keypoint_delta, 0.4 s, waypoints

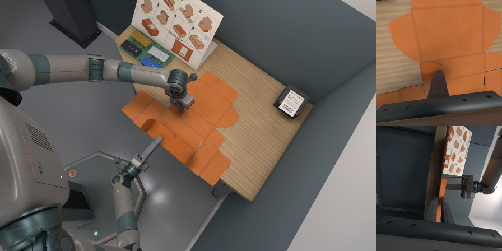R -30 1233 314, 63 -3 77, -2 -100 -2, 11. L 65 1216 452, 11 99 -9, 77 -14 -62, 0. Base. Camera 2099, 8 95 29, 100 -8 0

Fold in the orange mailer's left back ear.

R500494497498534500499476501 L501506500499500500499500500 B500500500
